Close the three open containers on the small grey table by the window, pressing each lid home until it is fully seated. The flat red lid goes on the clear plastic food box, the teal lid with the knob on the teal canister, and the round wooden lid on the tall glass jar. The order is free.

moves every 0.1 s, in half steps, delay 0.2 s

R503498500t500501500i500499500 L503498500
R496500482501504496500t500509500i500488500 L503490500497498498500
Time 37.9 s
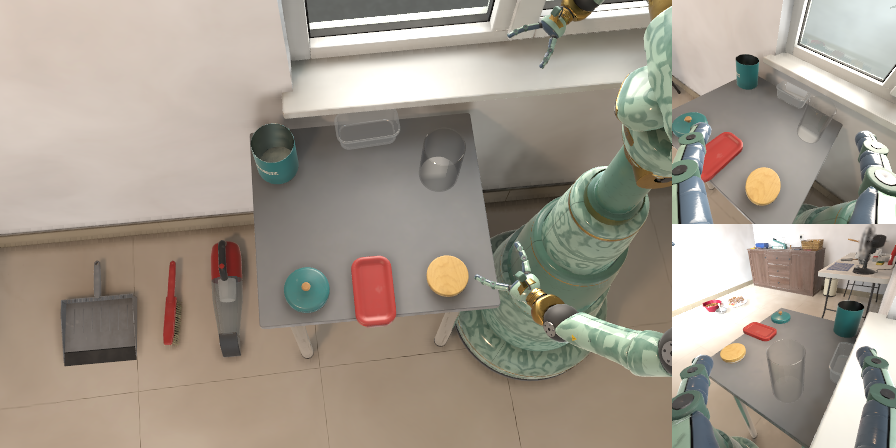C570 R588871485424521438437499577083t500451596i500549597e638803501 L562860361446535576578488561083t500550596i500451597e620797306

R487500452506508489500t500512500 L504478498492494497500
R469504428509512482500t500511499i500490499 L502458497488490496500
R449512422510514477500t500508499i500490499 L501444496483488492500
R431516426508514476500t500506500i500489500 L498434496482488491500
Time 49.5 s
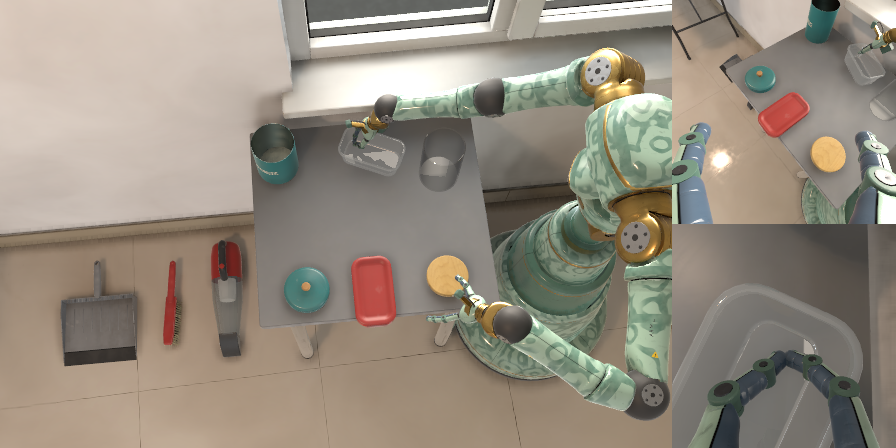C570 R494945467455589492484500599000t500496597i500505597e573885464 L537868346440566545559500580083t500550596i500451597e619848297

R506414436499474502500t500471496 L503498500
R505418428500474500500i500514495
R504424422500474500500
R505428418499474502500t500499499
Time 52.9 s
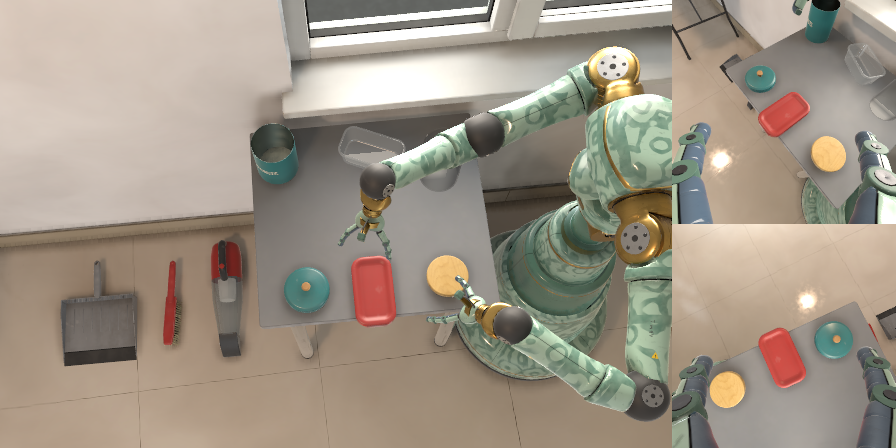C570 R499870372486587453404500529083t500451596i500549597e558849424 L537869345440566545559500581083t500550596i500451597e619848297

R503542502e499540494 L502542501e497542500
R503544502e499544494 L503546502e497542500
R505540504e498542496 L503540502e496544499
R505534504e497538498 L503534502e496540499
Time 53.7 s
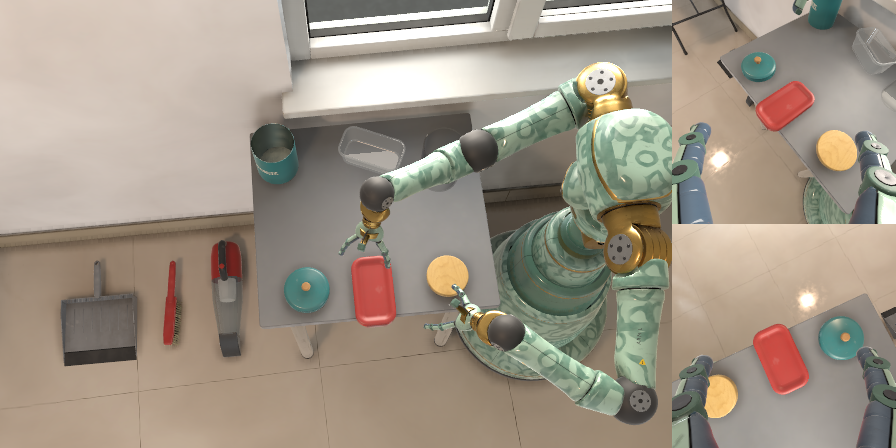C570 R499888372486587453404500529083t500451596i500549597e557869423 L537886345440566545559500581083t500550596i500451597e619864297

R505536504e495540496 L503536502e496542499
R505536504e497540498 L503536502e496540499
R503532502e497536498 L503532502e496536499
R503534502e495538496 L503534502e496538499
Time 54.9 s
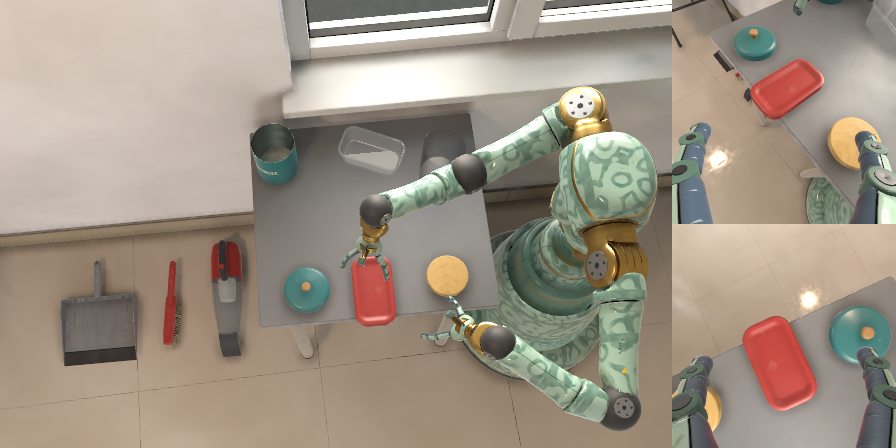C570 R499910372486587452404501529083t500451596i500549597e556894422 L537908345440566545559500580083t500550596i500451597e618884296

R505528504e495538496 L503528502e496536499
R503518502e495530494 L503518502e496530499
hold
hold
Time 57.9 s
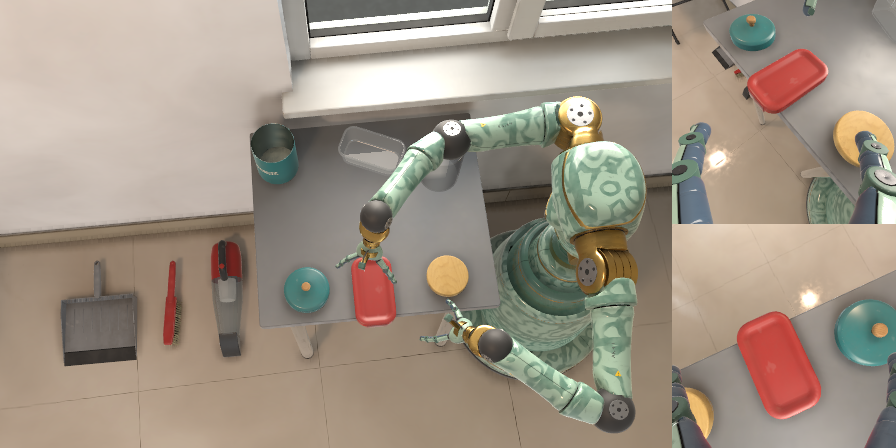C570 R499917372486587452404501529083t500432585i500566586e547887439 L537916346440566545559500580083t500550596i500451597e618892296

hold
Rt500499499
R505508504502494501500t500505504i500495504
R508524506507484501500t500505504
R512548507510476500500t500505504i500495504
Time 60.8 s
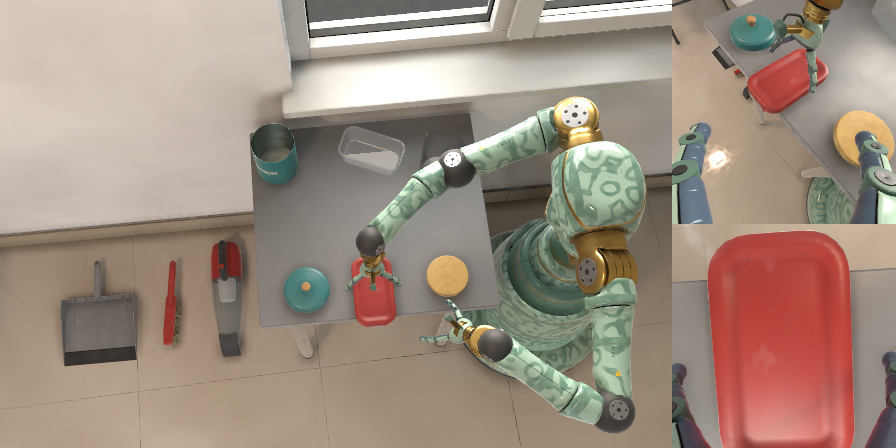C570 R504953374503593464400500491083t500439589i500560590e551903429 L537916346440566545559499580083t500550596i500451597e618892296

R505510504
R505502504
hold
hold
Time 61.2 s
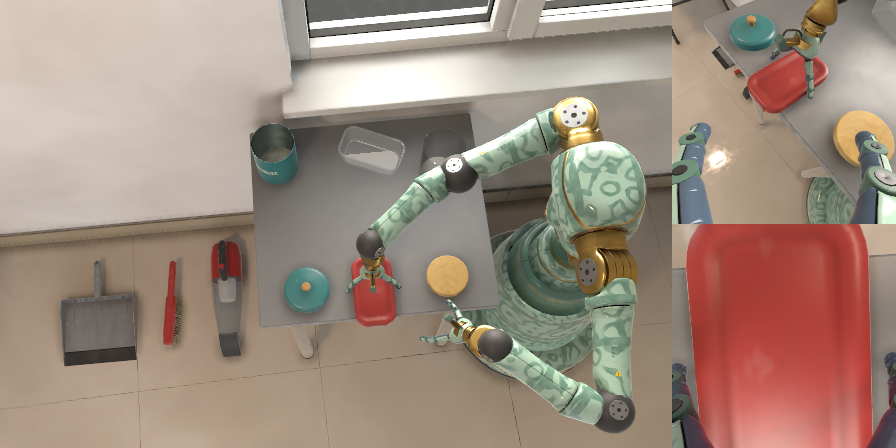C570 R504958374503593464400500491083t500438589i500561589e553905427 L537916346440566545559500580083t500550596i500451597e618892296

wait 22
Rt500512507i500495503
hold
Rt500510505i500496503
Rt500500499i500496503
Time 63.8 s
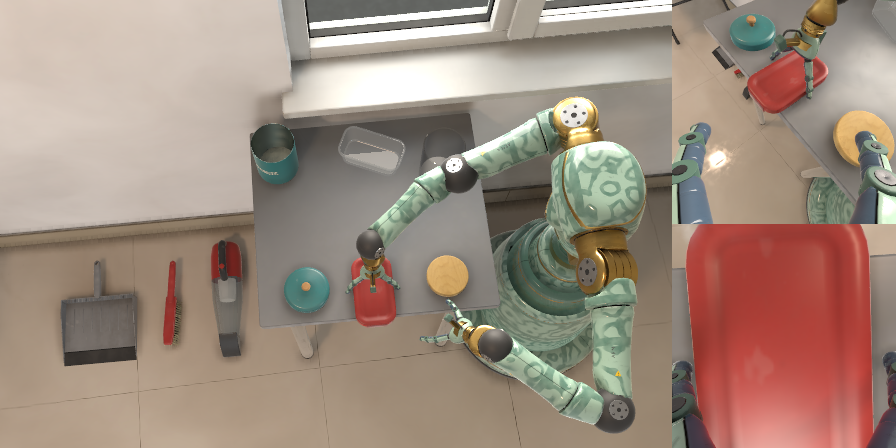C570 R504958374503593464400500491083t500446594i500558591e553905427 L537916346440566545559500580083t500550596i500451597e618892296

Rt500502500
Rt500506502i500489505
Rt500509504i500488505
Rt500509504i500488505
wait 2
R503492502500502500500
R503484502t500509503
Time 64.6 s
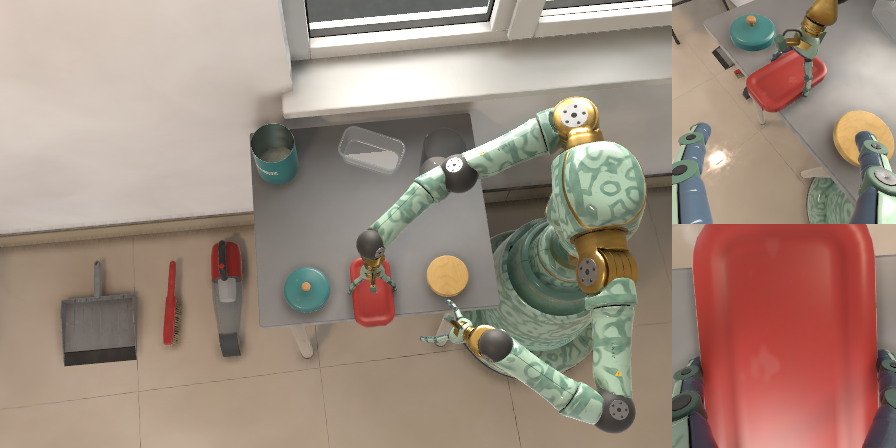C570 R504958374503593464400500491083t500449595i500556593e553905427 L537916346440566545559500580083t500550596i500451597e618892296

R500474503500506500500
R498464506500510500500e489478514
R490452513500516500500
R484444523500520500500
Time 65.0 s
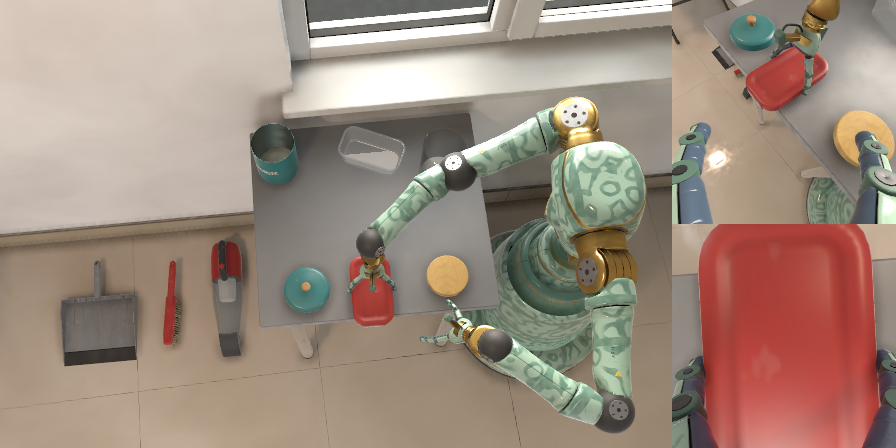C570 R503955374502593464400500493083t500450596i500556592e552904428 L537916346440566545559499580083t500550596i500451597e618892296

R482444537499526502500
R481448551499532502500
R482456562500536500500
R486464570500538500500
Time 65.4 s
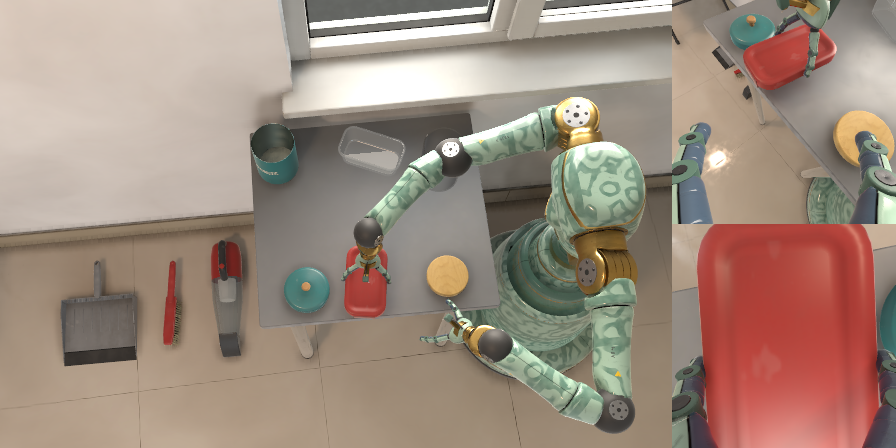C570 R500945378497593464400500508083t500450596i500556592e549898436 L537916346440566545559499580083t500550596i500451597e618892296

R491470574500538500500
R497476576498538499500
R500482578500538500500
R503486578500538500500e511486567
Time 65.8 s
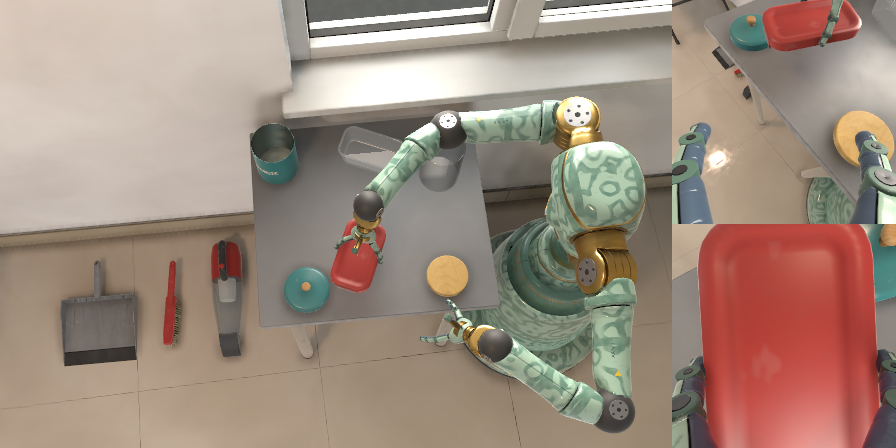C570 R496937392487593466406500535083t500450596i500556592e547894451 L537916346440566545559500580083t500550596i500451597e618892296

R506490578500538500500
R510492576500538500500
R510494576500538500500
R511494574500538500500
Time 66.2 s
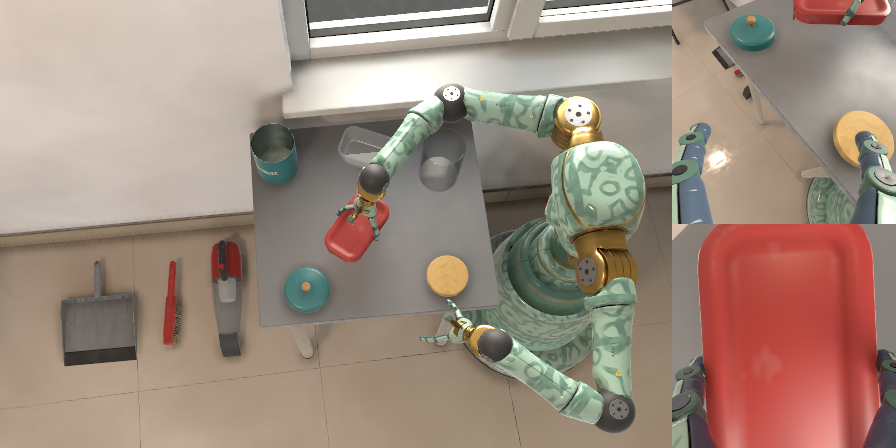C570 R496934410477593472422500562083t500450596i500556592e551892470 L537916346440566545559500580083t500550596i500451597e618892296

R512496573500538500500
R513498571500538500500
R514500567500538500500e524494541
R514502567500538500500e525490540
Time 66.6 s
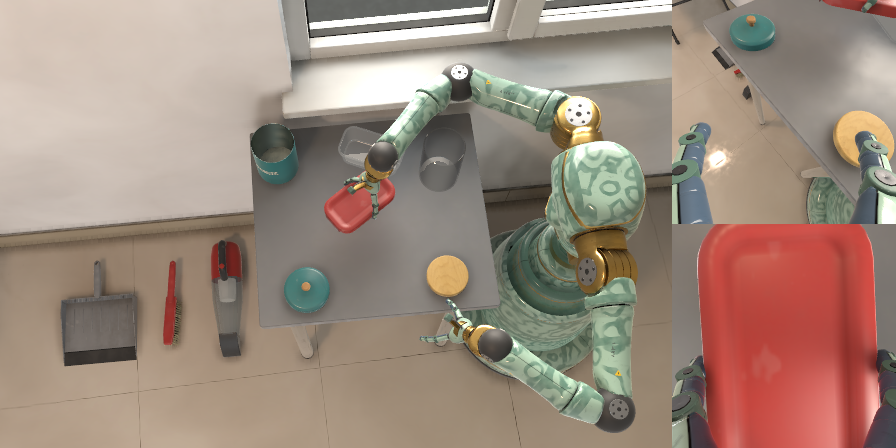C570 R497933424471593478440500580083t500450596i500556592e555891479 L537916346440566545559500580083t500550596i500451597e618892296

R514502564500538500500e523498533
R515504562500538500500e524502531
R515506559500538500500e522502527
R514506557500538500500e520502523 L503500500
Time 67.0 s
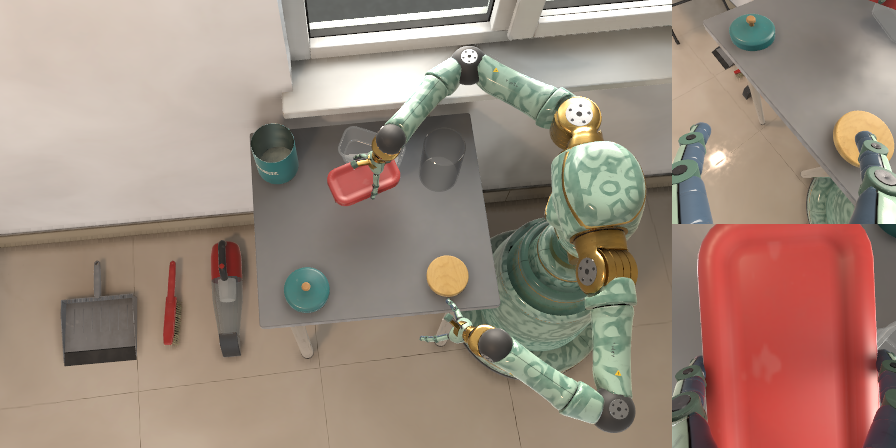C570 R500934438466593487464500593083t500450596i500556592e560890488 L537916346440566545559500580083t500550596i500451597e618892296

R514506554500538500500e520498523
R515506549500538500500e517500518
R513508545500538500500
R511510541500538500500
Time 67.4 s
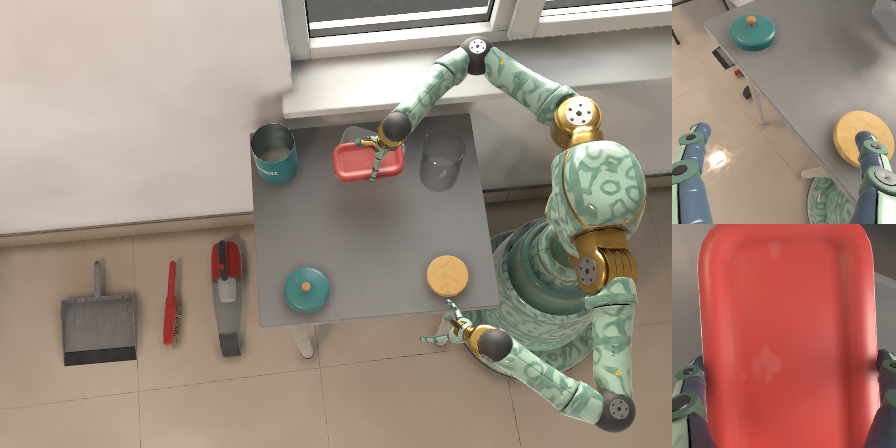C570 R502935451464593497492500600083t500450596i500556592e565890494 L537916346440566545559500581083t500550596i500451597e618892296

R507512533500536500500
R505512526500534500500
R502510517500526500500i500490504
R501506508500518500500
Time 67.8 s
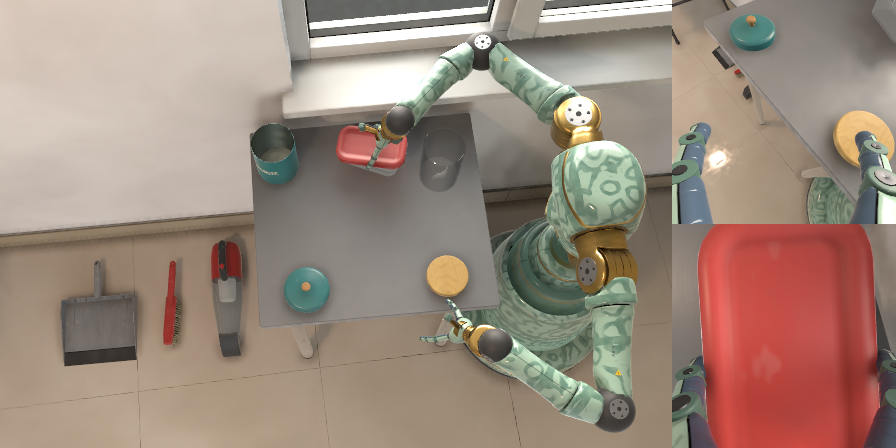C570 R504938460465593508523500597083t500450596i500556592e568891497 L537916346440566545559500581083t500550596i500451597e618892296

R500502503500510500500
hold
hold
hold
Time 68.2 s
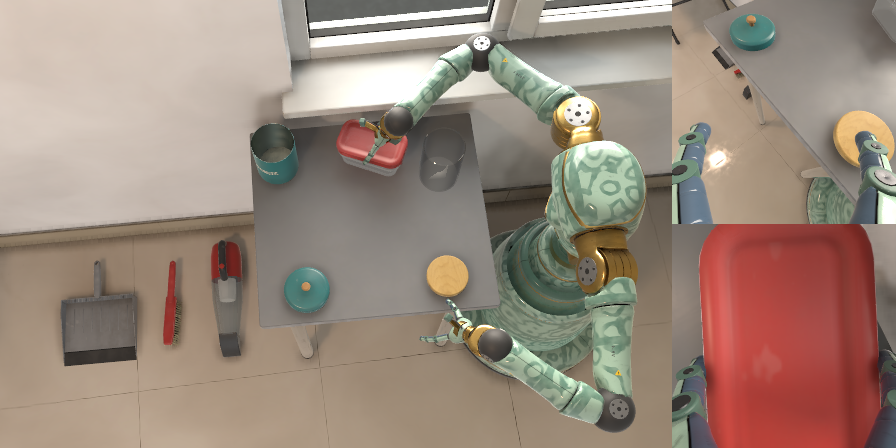C570 R504939462466593512534500594083t500450596i500557592e568892496 L537916346440566545559500581083t500550596i500451597e618892296

hold
R501500498
hold
hold
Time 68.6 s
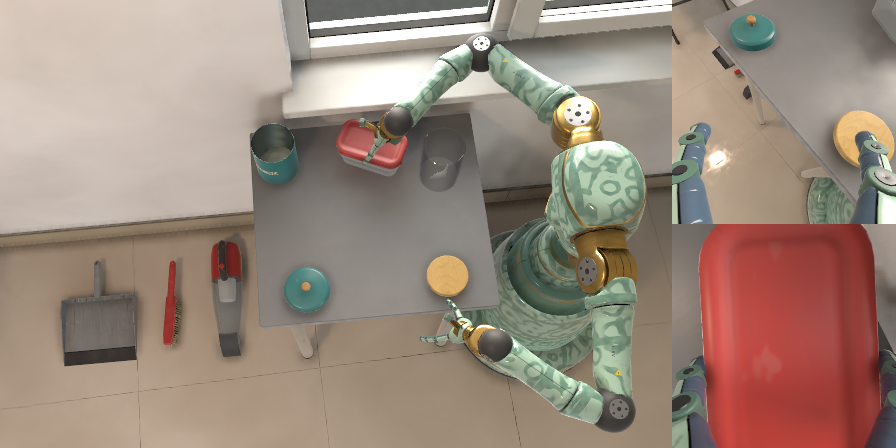C570 R504939462466593512534500594083t500450596i500557592e568892496 L537916346440566545559500580083t500550596i500451597e618892296

hold
R503500500502500501500t500512504i500482507
R504504498502500504500t500514504i500479507
R504508498502500507500t500515504i500478507
R504508498502500507500t500514504
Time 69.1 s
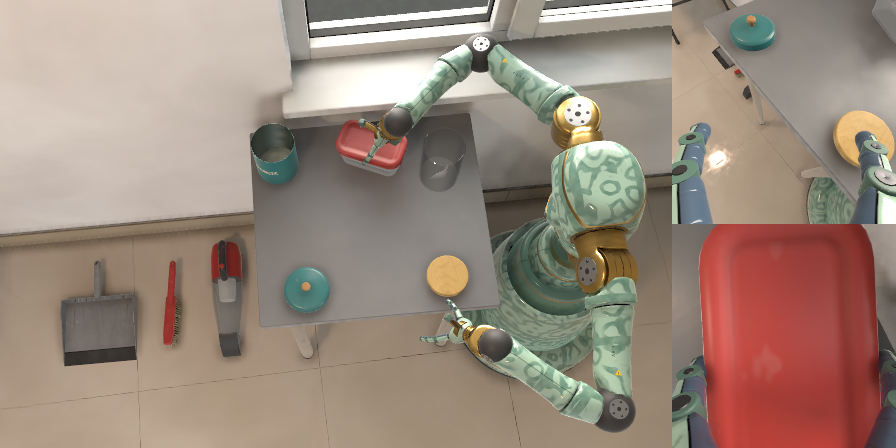C570 R504940462465593513534500594083t500451596i500557592e568892496 L537916346440566545559500581083t500550596i500451597e618892296

R503506500
R500506500
R500508500499500502500
R503508500
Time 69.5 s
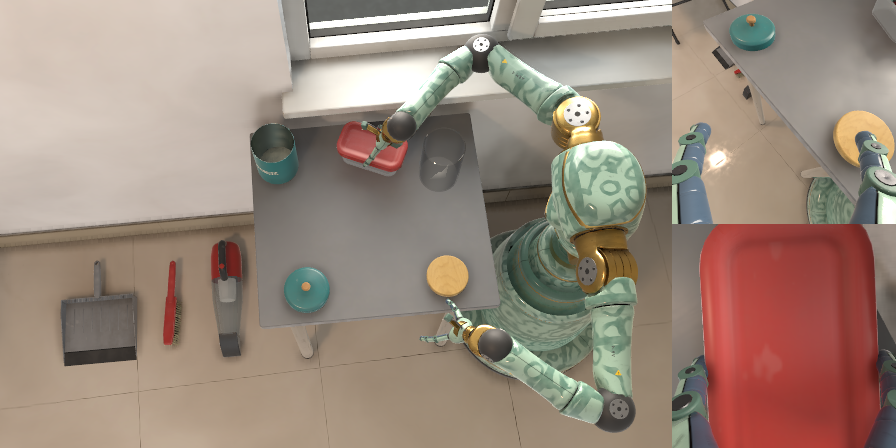C570 R504942461462592514534500594083t500451596i500556592e568893496 L537916346440566545559500581083t500550596i500451597e618892296

R504508501
R502508501
R502508501
R503506500
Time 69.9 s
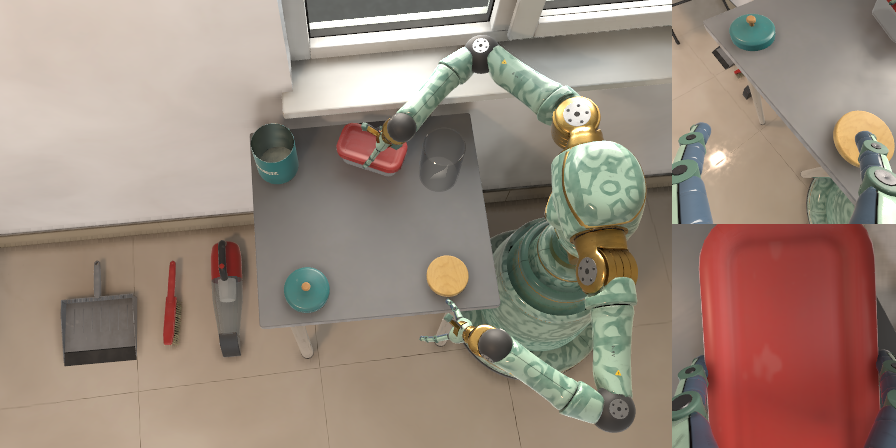C570 R504944461462591513534500594083t500451596i500556592e568894496 L537916346440566545559500580083t500550596i500451597e618892296

R502510501
R502512501
R502514501
R502516501
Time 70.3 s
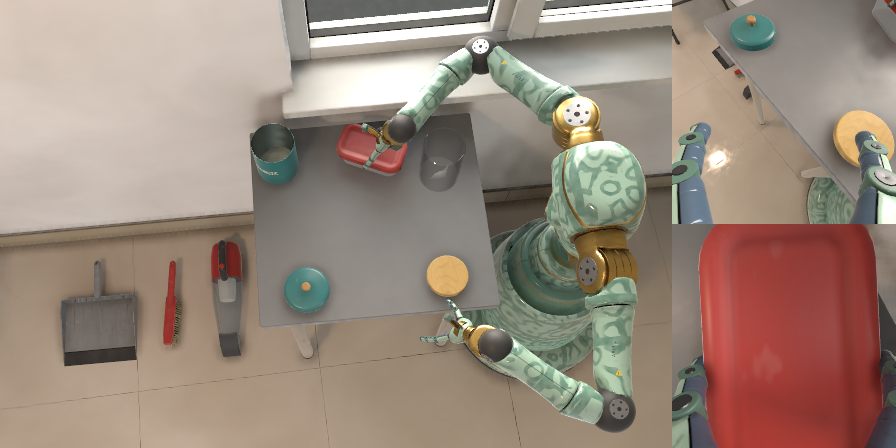C570 R504945461461591513534501594083t500451596i500557592e568894496 L537916346440566545559500581083t500550596i500451597e618892296

R502518501
R502520501
R503522502
R503524502
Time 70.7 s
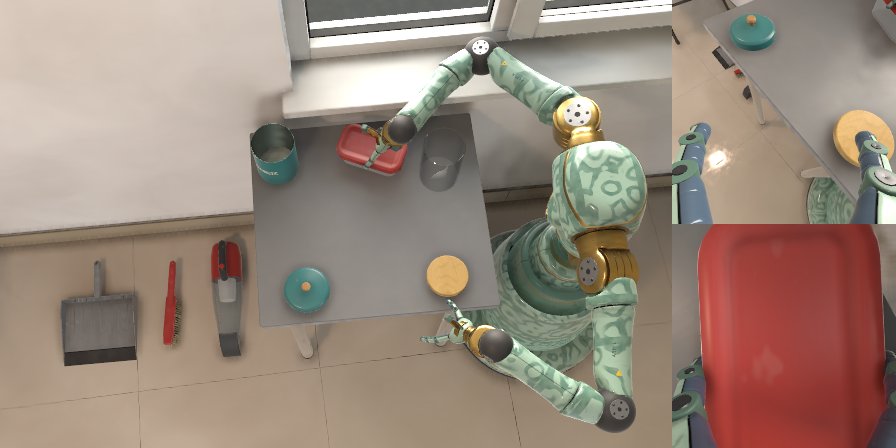C570 R504946461461591513534501594083t500451596i500558591e568895496 L537916346440566545559500581083t500550596i500451597e618893296

R502498501
R502496504
hold
hold
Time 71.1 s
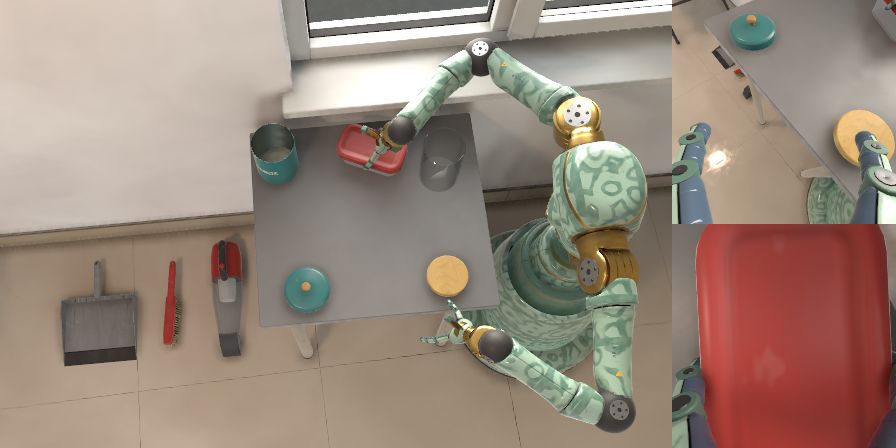C570 R504946461462591513534500594083t500451596i500559590e568895496 L537916345440566545559499581083t500550596i500451597e618893296

hold
hold
R504502505500498500500
R504500508500496500500
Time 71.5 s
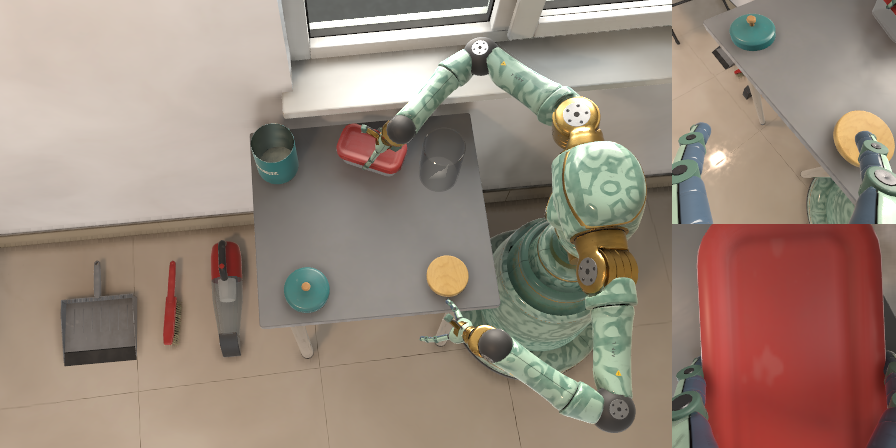C570 R504946461461591513534501594083t500451596i500558591e568895496 L537916346440566545559500581083t500550596i500451597e618892296

R503500512500492500500
R501500516500488500500
R501502518500486500500t500515504i500479508
R500502520500484500500
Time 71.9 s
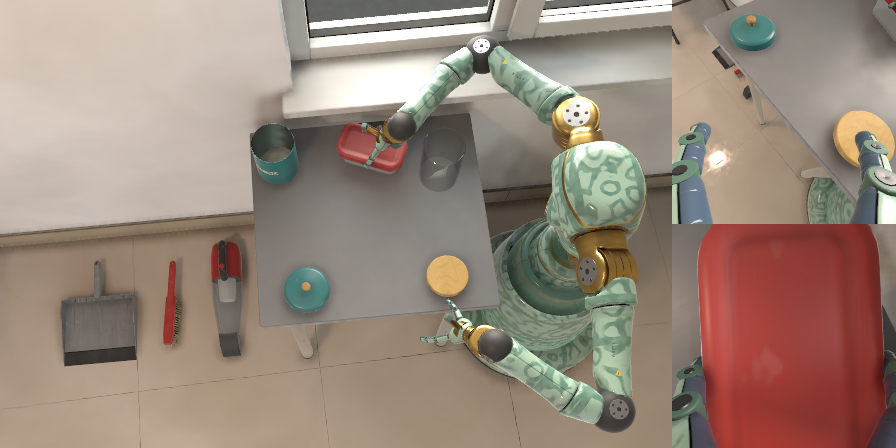C570 R504945463461591512530501595083t500451596i500557591e569895497 L537916346440566545559500581083t500550596i500451597e618892296

R499500517500488500500
R500502513500492500500
R502502507500494500500
hold
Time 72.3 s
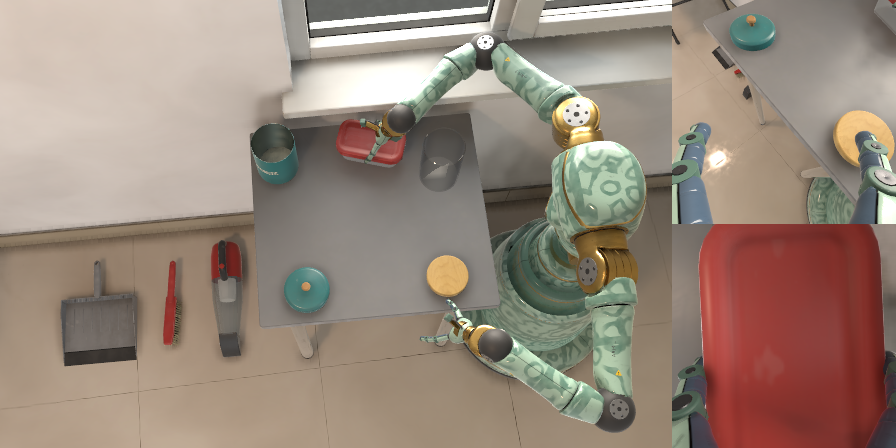C570 R504945466460591508521500598083t500452596i500558591e571895499 L537916346440566545559500581083t500550596i500451597e618892296

hold
Rt500510503i500483507
Rt500503501i500495503
R502500501t500499499i500501499
Rt500497499i500503498
Rt500496498i500505497
Rt500485491i500509494
Rt500486491i500507496
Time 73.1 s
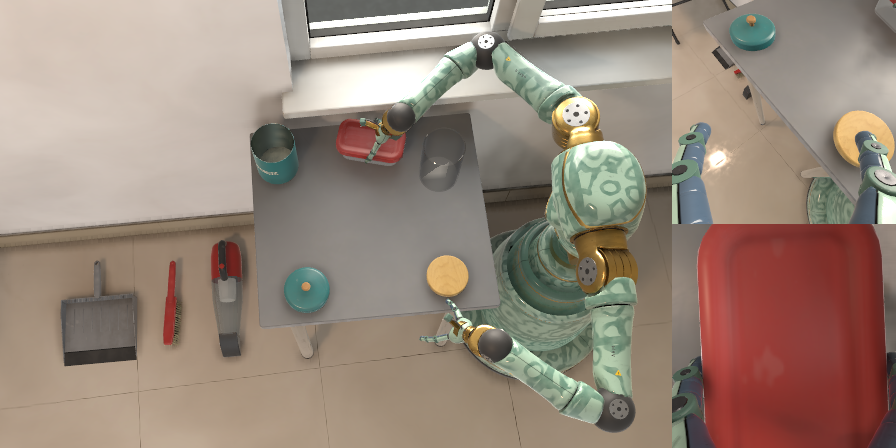C570 R504946466460591507519500598083t500449595i500561589e572895499 L537916346440566545559500581083t500550596i500451597e618892296

Rt500491494i500501500
Ri500497502
hold
hold
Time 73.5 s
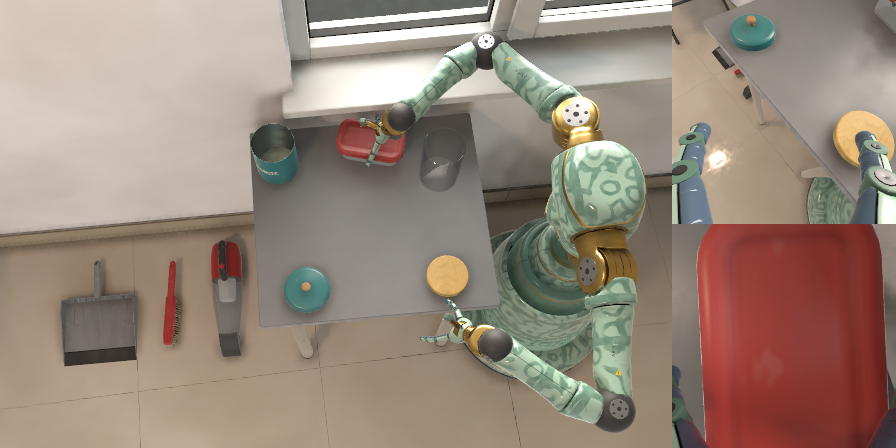C570 R504946466460591507519500598083t500435586i500567586e572895499 L537916346440566545559500580083t500550596i500451597e618892296

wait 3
R503494500
R501488498
R501484496
R500482490
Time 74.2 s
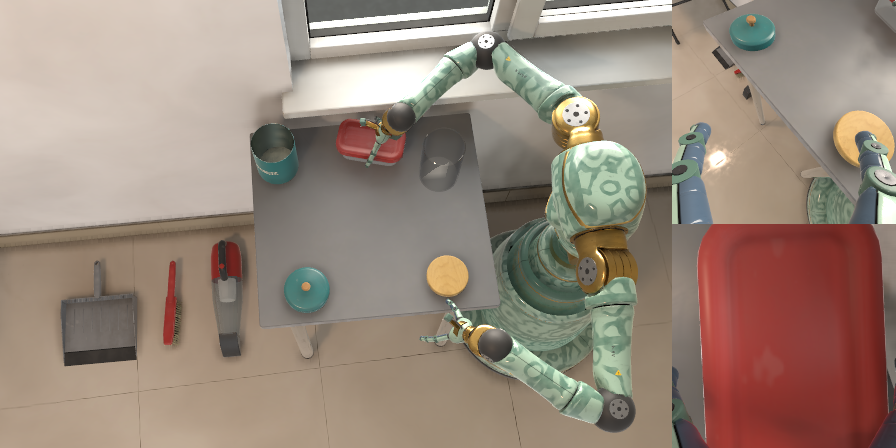C570 R504945466460591507519500598083t500435586i500565587e572894499 L537916346440566545559500581083t500550596i500451597e618892296

R499478484
R497476475
R493474464
R488464447500496503500
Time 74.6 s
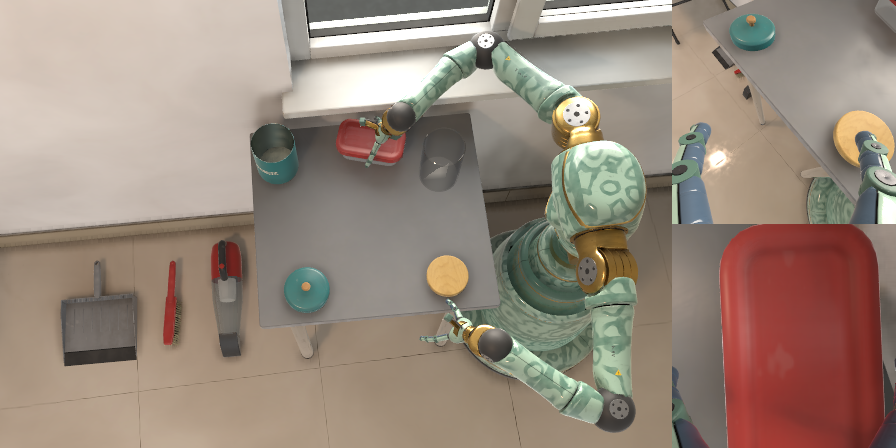C570 R503942464460591507519500598083t500435586i500565587e571893499 L537916346440566545559500581083t500550596i500451597e618892296

R482450435501494506500e463484463
R478440427499492507500e459476458
R473436424499490507500
R469434423501488508500
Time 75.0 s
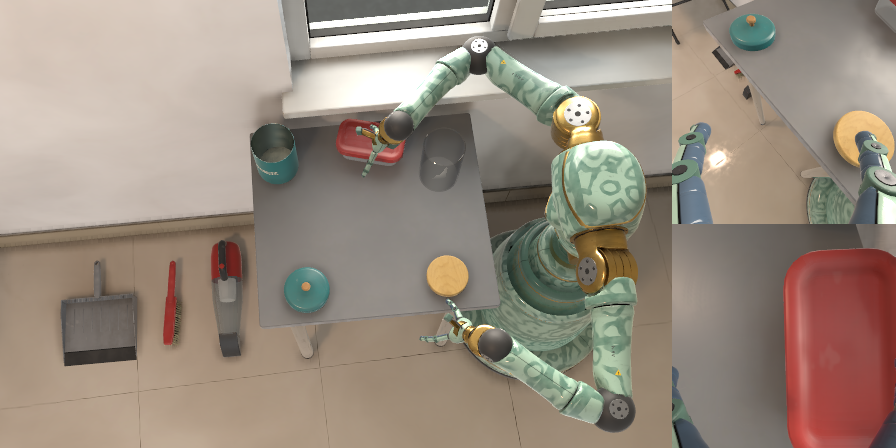C570 R500934454458590507516500599083t500435586i500565587e565891494 L537916346440566545559500581083t500550596i500451597e618892296

R468432424501488508500
R466434426501488508500
R465436425499490507500
R465436425499490507500
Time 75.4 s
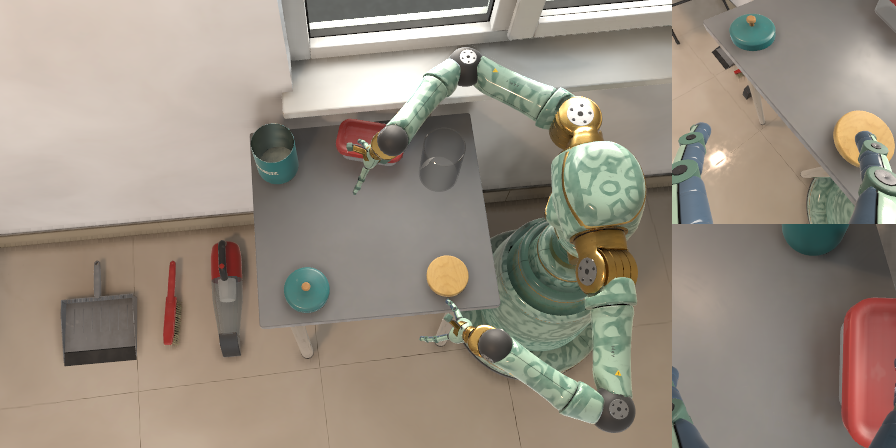C570 R494921437453588503508501600083t500435586i500565587e557886483 L537916346440566545559500581083t500550596i500451597e618892296

R465436425501488508500e473466421
R463436426500488510500e478462417
R463434426500488510500
R464436429500486510500
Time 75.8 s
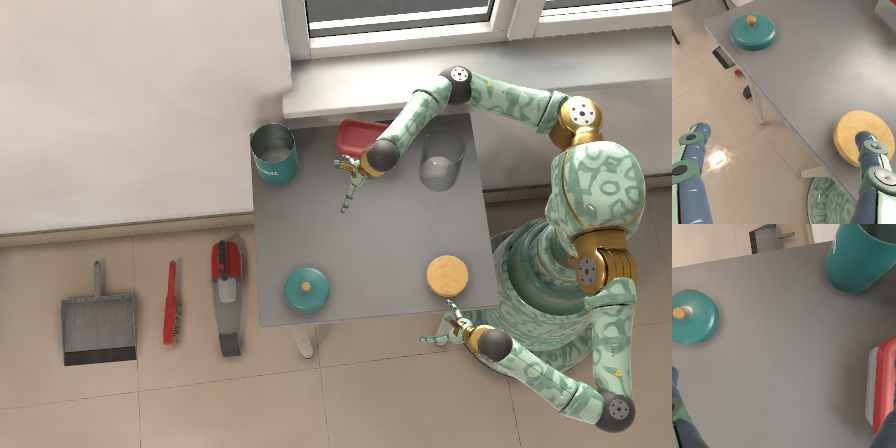C570 R484905419447585499499501600083t500435586i500565587e549878463 L537916346440566545559500581083t500550596i500451597e618892296

R467442434500486510500
R475454448500486510500
R484466465500488510500
R494482485
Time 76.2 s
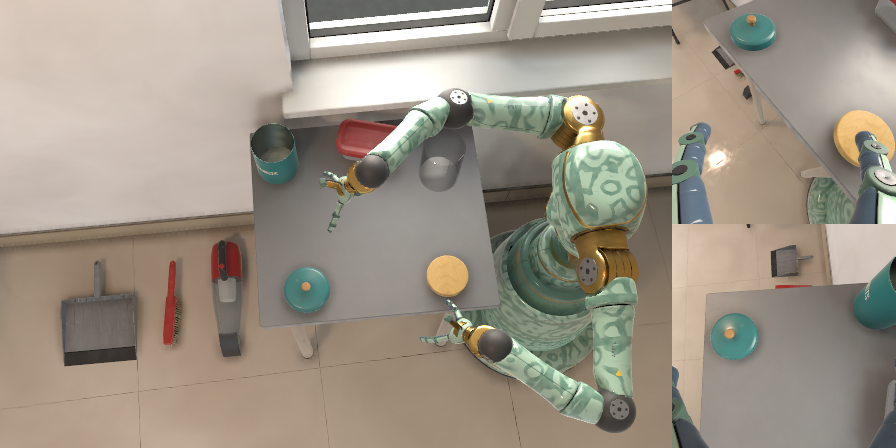C570 R477893403442581493489500599083t500435586i500565587e548872446 L537916345440566545559499581083t500550596i500451597e618891296

R500494497
hold
hold
hold
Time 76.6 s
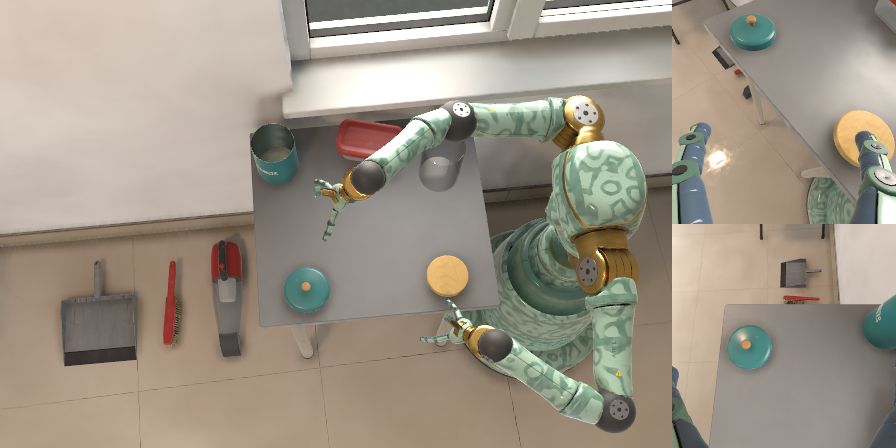C570 R475890400440579491485500599083t500435586i500565587e549872443 L537916346440566545559500580083t500550596i500451597e618891296

hold
R504498505
R505498506
hold
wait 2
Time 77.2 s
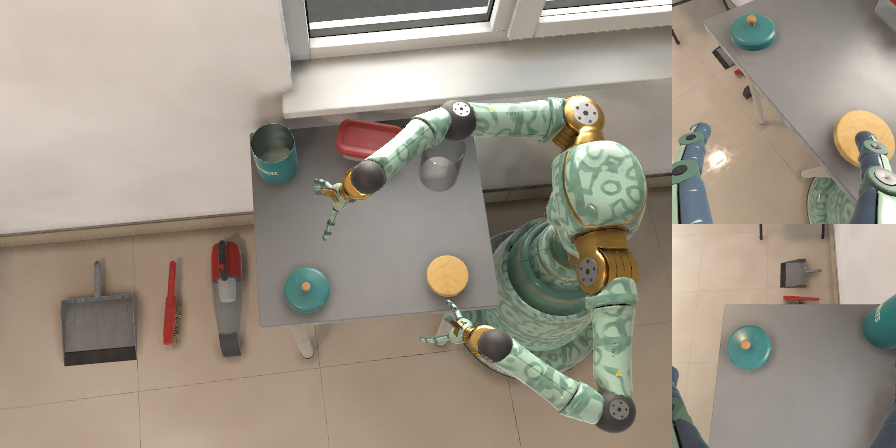C570 R475890400439579491485500599083t500435586i500565587e548872443 L537916346440566545559500581083t500550596i500451597e618891296

R503504502e498516493 L502504501e494516501
R502520501e493546489 L502518501e494530501
R502538501e489574489 L502534501e496538499
R500548503e487588487 L502546501e496542499
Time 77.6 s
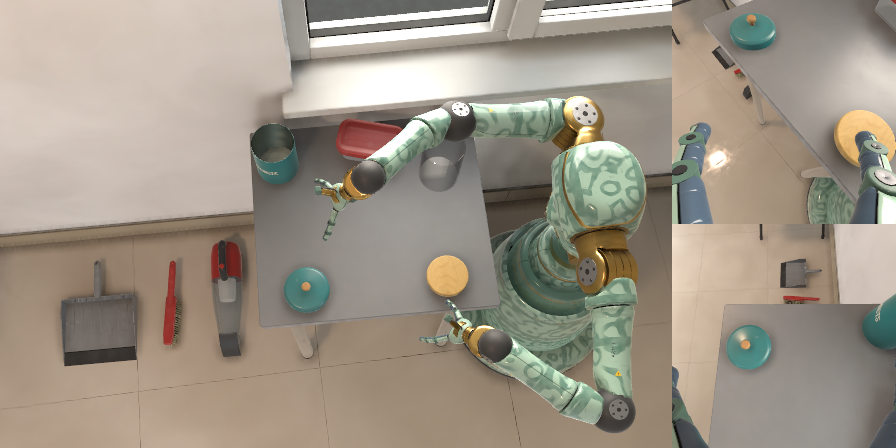C570 R475892400439579491485500599083t500435586i500565587e548876443 L537918345440566545559499581083t500550596i500451597e618894296

R502550504500500500500e488590486 L503550502e496542499
R505546504e491586483 L504546501500500500500e497536498
R505534504e493574479 L504536501e498528499
R505518504e497554475 L504518501e498518499
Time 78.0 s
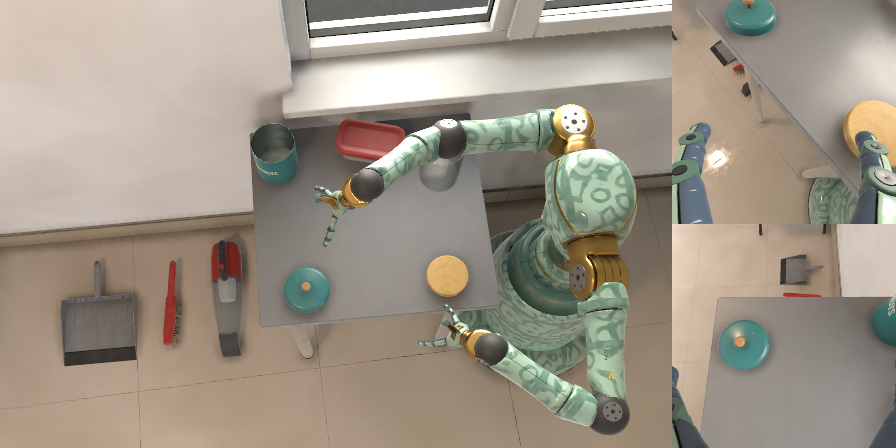C570 R474901400440579491485500599083t500435586i500565587e546890441 L537927346440566545559499580083t500550596i500451597e618899296

Re500528477
hold
R503498502
L503500502
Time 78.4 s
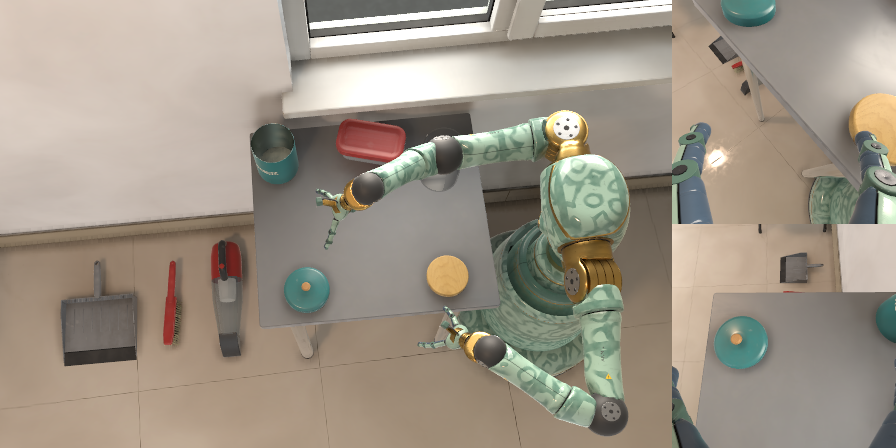C570 R475905400440579491485500599083t500435586i500565587e545902437 L537931345440566545559499580083t500550596i500451597e618902295

hold
hold
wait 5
Re499492504
Re499482517
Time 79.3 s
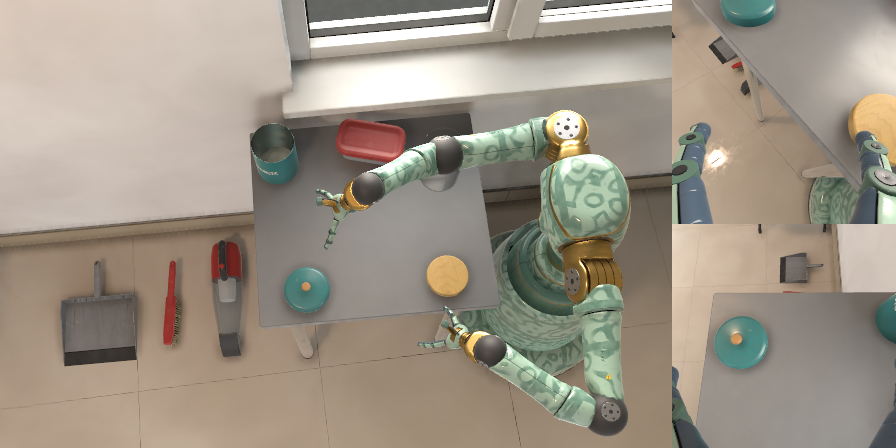C570 R475905400440579491485500599083t500435586i500565587e545902437 L537931346440566545559499580083t500550596i500451597e618902295

Re498474522
Re500466523
Re503462522
Re502464514
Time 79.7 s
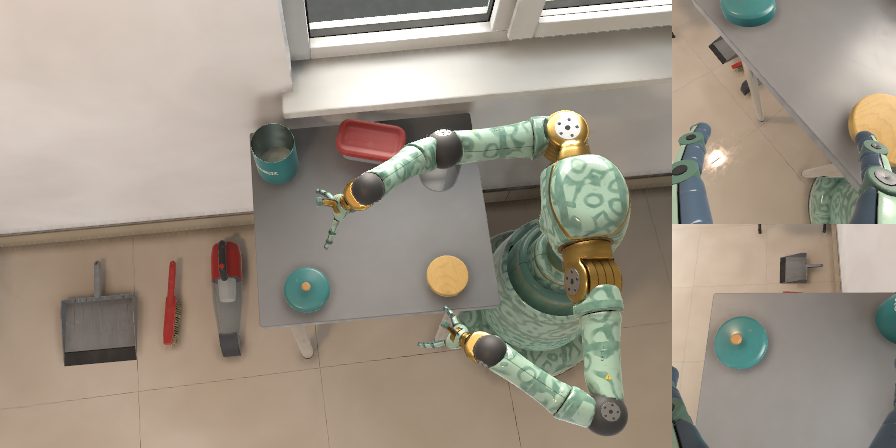C570 R475905400440579491485500599083t500435586i500565587e544897442 L537931346440566545559499580083t500550596i500451597e618902295

Re504468511
Re506462512
Re507460508 Le496508499
Re512446504
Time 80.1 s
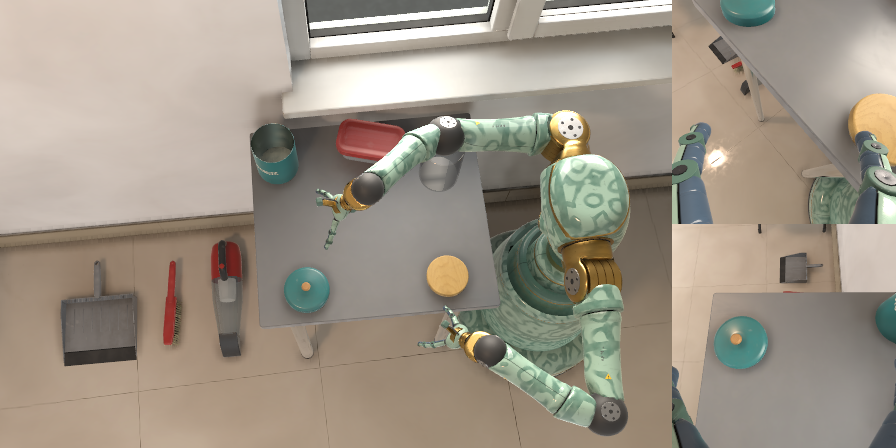C570 R475905400440579491485500599083t500435586i500565587e545891445 L537931346440566545559499580083t500550596i500451597e618902295

Re513452500
R503500502e512464494
Re513468493
R503498502
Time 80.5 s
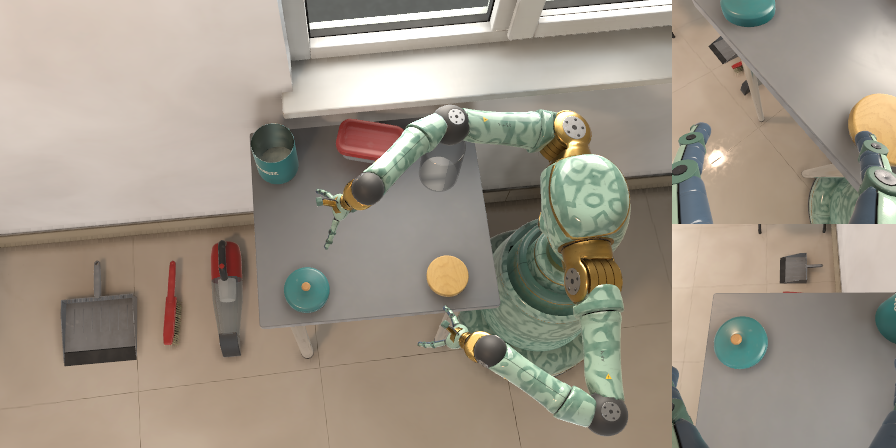C570 R475905400440579491485500599083t500435586i500565586e548880446 L537931346440566545559499580083t500550596i500451597e618902295

Re503494492
hold
hold
hold
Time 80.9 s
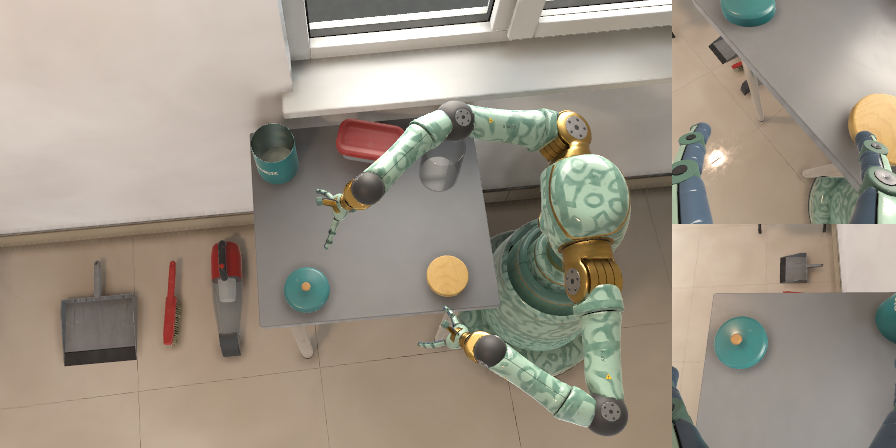C570 R475905400440579491485500599083t500435586i500565586e549877446 L537931346440566545559499580083t500550596i500451597e618902295

R497518488497496510500t500510507i500488508
R490538470495494519500
R485558453496494522500t500511507
R481568443497494523500t500514505i500487505
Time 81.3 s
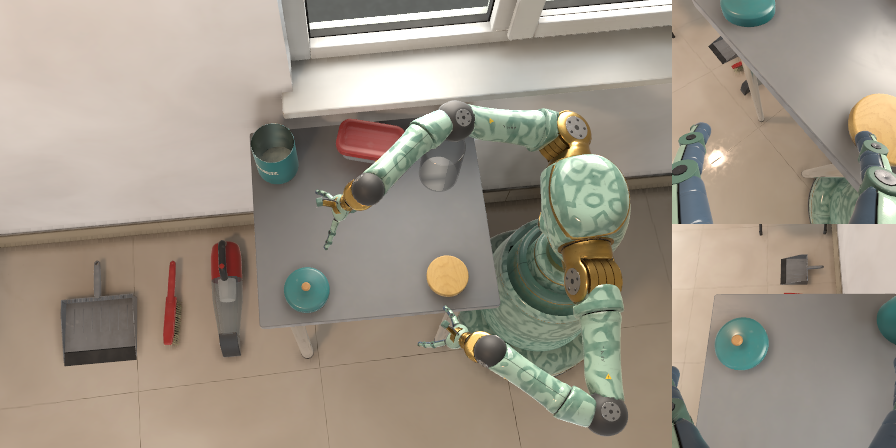C570 R474907398436576489483500599083t500440590i500560590e548879445 L537931346440566545559499580083t500550596i500451597e618902295

R478574440494494524500t500512503i500488503e490550444
R478576440494492524500i500490502
R480576444496492522500t500503500i500486501
R482574451496494522500t500502500i500487500
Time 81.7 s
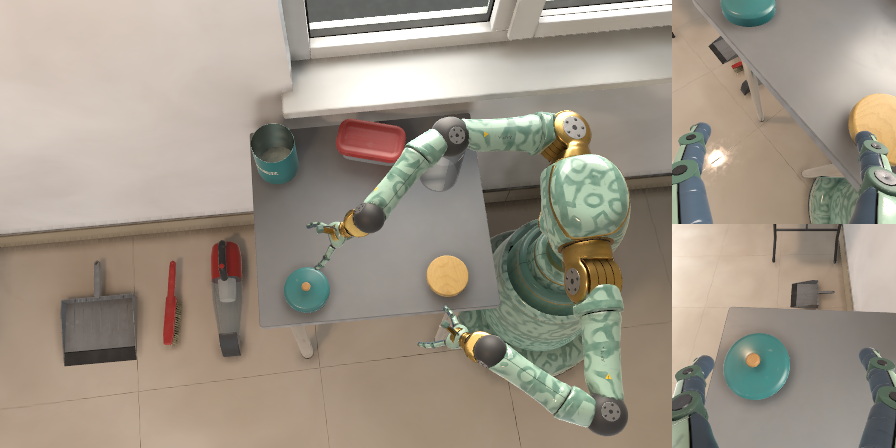C570 R469922386425564484479500598080t500455596i500546596e546889435 L537931346440566545559499580083t500550596i500451597e618902295

R490562464495496519500t500507500i500488500
R496548479496496515500t500509500i500495500
R501526493t500509500i500497500
Rt500508500i500498500
